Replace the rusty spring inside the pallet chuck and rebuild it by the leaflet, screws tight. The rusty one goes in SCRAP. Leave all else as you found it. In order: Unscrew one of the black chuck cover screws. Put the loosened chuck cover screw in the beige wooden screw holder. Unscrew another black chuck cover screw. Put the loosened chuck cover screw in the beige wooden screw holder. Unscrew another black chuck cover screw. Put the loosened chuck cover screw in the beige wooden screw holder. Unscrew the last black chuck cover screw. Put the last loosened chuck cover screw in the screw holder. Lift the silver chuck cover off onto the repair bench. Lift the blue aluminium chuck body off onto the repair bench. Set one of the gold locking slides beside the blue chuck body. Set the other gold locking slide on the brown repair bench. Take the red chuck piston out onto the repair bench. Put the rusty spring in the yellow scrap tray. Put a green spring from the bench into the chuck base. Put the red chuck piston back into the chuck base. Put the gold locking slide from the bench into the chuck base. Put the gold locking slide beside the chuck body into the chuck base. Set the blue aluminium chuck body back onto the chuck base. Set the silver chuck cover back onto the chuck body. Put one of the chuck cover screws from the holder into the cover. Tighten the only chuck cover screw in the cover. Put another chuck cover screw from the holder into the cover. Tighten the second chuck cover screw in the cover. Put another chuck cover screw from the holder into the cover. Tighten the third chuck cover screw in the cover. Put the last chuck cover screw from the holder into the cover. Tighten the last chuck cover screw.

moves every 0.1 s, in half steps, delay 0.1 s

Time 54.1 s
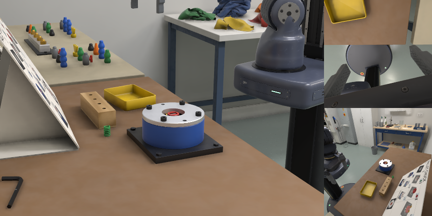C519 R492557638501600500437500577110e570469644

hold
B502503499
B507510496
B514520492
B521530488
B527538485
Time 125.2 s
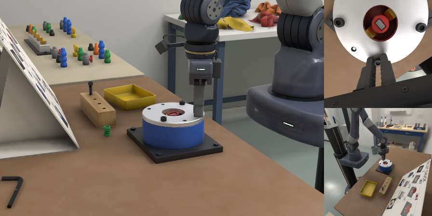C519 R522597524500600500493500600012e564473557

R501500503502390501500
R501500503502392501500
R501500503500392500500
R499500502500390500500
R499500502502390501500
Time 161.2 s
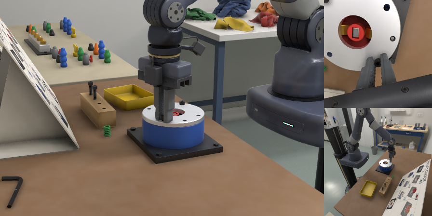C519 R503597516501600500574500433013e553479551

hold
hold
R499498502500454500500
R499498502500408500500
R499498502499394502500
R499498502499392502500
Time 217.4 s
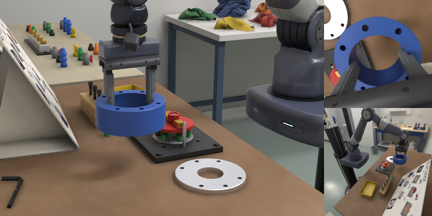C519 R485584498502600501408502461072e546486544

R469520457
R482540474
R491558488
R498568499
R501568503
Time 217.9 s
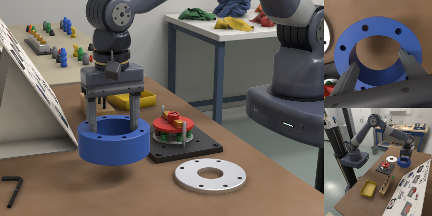C519 R479596489501600500408501461072e538497536

R501544504
R501516503
R501504503
R501504503
hold
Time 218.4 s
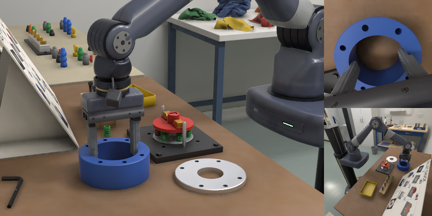C519 R479607489501600500408501461072e535502533

hold
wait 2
R501500503500500500490
hold
R501500503499500502495
hold
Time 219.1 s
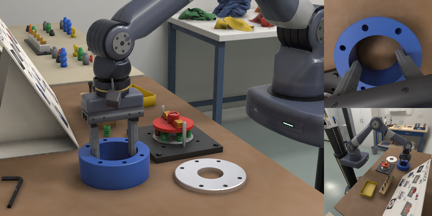C519 R479607489501600501408502461062e534503533

hold
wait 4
R503496503
hold
R501498503
hold
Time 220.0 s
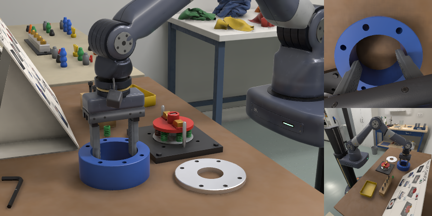C519 R479607489500600501408501461063e535502533

R501498503
R501484503
R501464503
R505446510
R510436519498500499491
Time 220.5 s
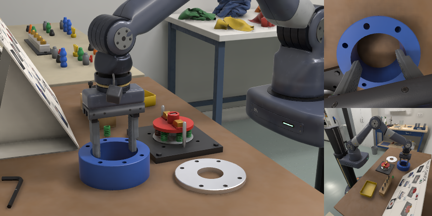C519 R479603489500600501408501461063e536500534

R522448540
R535470563500500500484
R543488577
R545496582501500498492
R546500584
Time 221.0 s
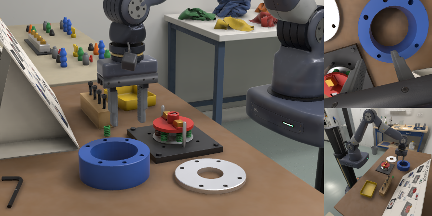C519 R486593502500600500408500461047e544488544

R548498587502500501493
R549498588
R548500585500500500494
R545504582
R543508577
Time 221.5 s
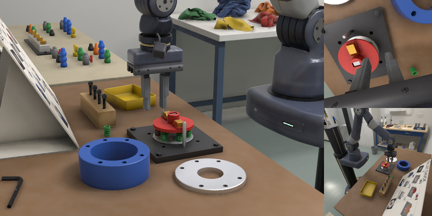C519 R500593525500600500408500461026e554477557

R529508551
R512502519
hold
hold
hold
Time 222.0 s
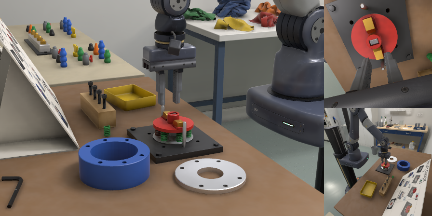C519 R506594536501600500408501461026e558474562

hold
hold
R498500499
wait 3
R501518503
R501536504
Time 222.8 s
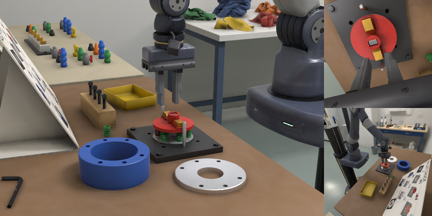C519 R506594536501600500408501461026e558474562

R501532504
R501518503
R502512501
R502512501
hold
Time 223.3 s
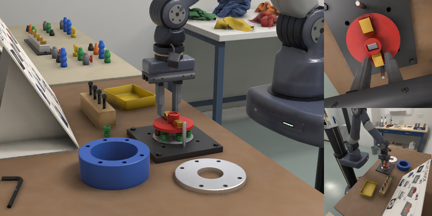C519 R506601536501600500408501461026e553477560

hold
R499498502502500501474
hold
hold
hold
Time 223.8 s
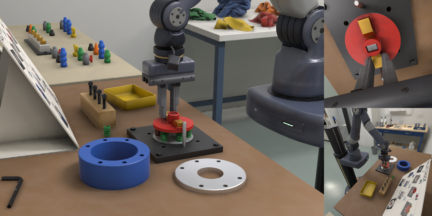C519 R506602536501600501408501461016e553477559

hold
hold
R502492501
R502482501
R500468500
R496458499
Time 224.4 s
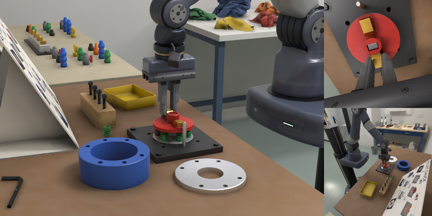C519 R506599536501600501408501461015e554476560

R476462485
R450470467
R432484452
R423494447
R426506450
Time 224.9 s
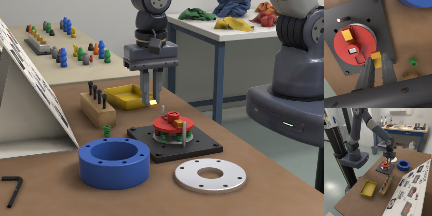C519 R494592528501600501408501461015e552477558

R435516456
R456538469
R474564482
R490582492
R498586499
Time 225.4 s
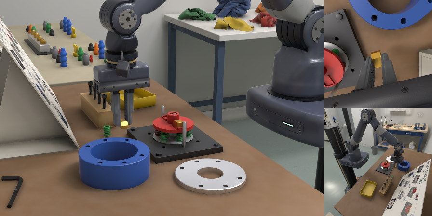C519 R481603519501600501408501461015e539489550

R501564503498500499500
R501532503
R502508501
hold
hold
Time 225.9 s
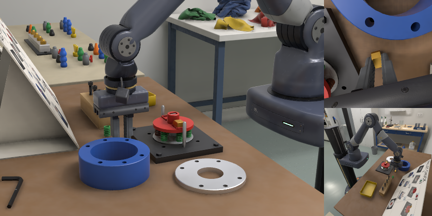C519 R481615519501600501408501461015e532495547

R504502501500500500510
R504502501500500500509
hold
R499498502
hold
hold
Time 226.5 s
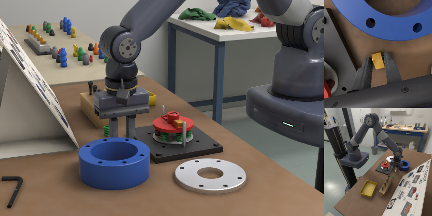C519 R481615519501600501408501461024e532496547

hold
hold
hold
R503498503
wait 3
R502478501
R502456501
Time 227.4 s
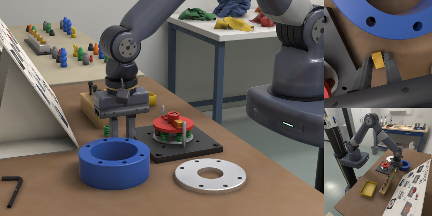C519 R481615519501600501408501461024e532496547

R502432501
R504420501
R516424503
R530438504
R554462509
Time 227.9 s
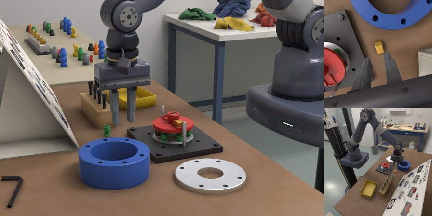C519 R482598519501600501408501461024e540487551

R573484511
R584494513
R589498513
R583504512
R574510512
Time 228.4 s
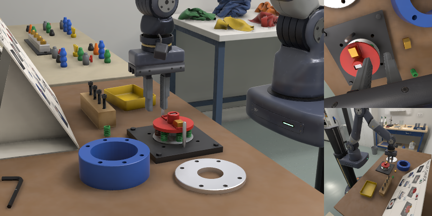C519 R502593521500600501408501461024e554477555

R544508507
R516502503
hold
hold
hold
hold
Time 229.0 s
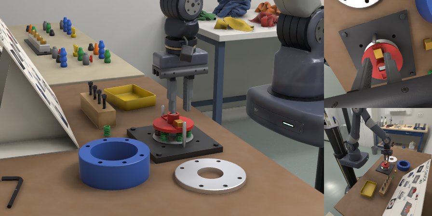C519 R512594523501600501408501461024e560475556

R498500499
hold
hold
hold
R501518503
R501534503
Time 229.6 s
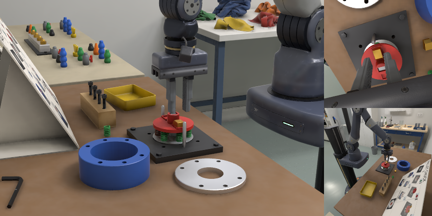C519 R512594522501600501408501461024e559475556

R501530503
R501518503
R501512503
R501512503
hold
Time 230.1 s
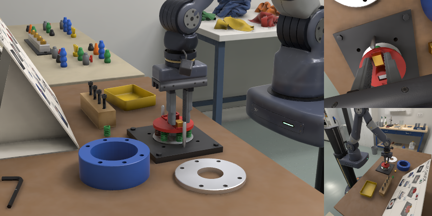C519 R512601523501600501408501461024e556477553

hold
R500498500
R500498500500500500476
hold
hold
hold
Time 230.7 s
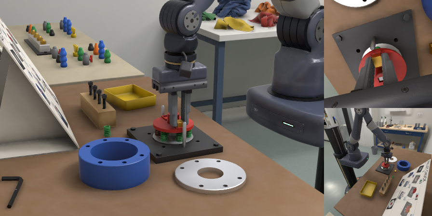C519 R512602523501600501408501461016e555478553

hold
hold
R501492503
R501480503
R499468502
R500460506
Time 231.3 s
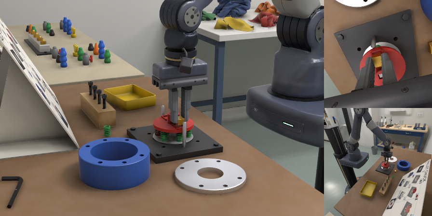C519 R512599523501600501408501461015e556477554

R505460534
R509470565
R511484589
R513496600
R514500605
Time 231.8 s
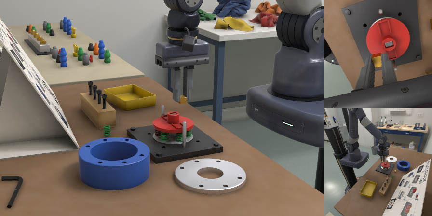C519 R514592538501600500408501461015e564472563

R516500605
R514504603
R511512593
R508536567
R506564538
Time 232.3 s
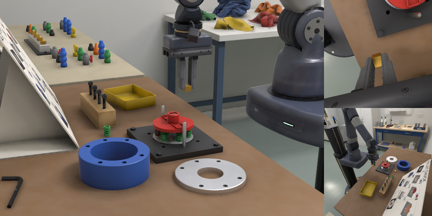C519 R518594564501600500408501461015e569469574

R502586518
R500592506
R500568500
R500534500
R502510501
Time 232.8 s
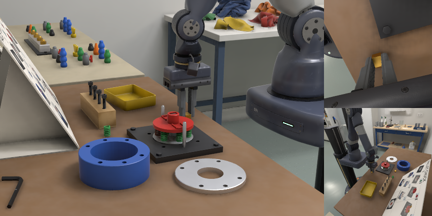C519 R519614567502600501408502461015e550476572

hold
hold
R502504501500500500510
R502504501500500500509
hold
hold
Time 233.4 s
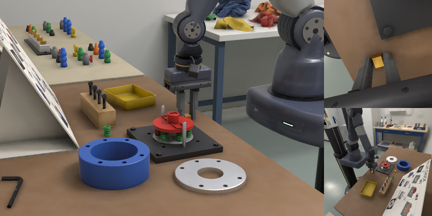C519 R519615567501600501408501461024e548477572

hold
hold
R500478500
R500456500
R500426500
R499406497
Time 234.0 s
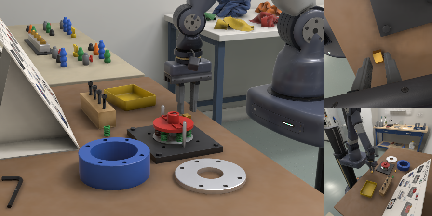C519 R519608567501600501408501461024e553475572

R498412482
R493432461501502498505
R484464433
R478486407500500500506
R476498396
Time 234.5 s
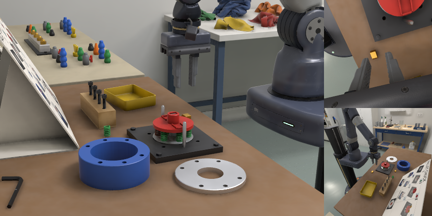C519 R516590556501600501408501462032e570469573

R474500393498500499504
R477506403
R478512412
R487510447
R497502484
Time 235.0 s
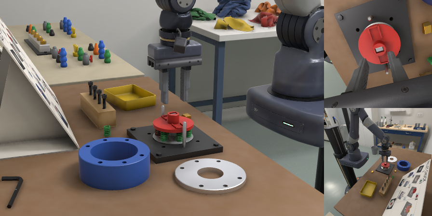C519 R509592530501600502408502462036e561473561

hold
hold
R501520503
R501538503498498499500
R501536503
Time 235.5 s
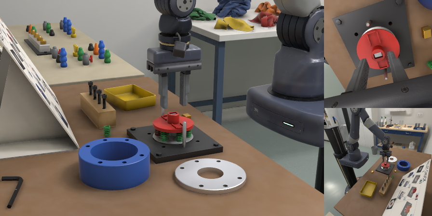C519 R509595529501600501408501461036e559474559

R499524502
R500520500
R502520501
hold
R501502503
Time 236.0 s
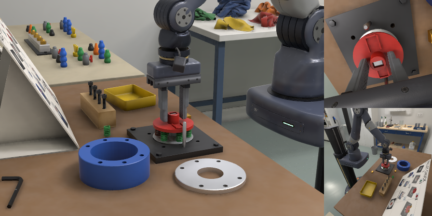C519 R509602529501600500408501461036e554477557

R501500503500500500464
hold
hold
hold
hold
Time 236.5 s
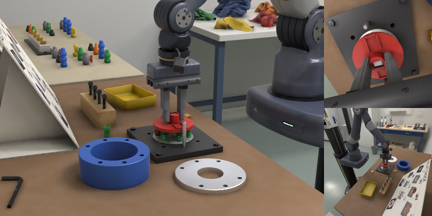C519 R509602530501600500408501461025e554477556

hold
R502490501
R502480501
R501472503
R501468503
R501466503
R500466506
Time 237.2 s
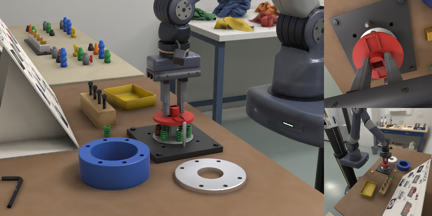C519 R509597529501600500408501461025e557475558

R490468528
R479472554
R469482576
R465494587501500503500
R463498591
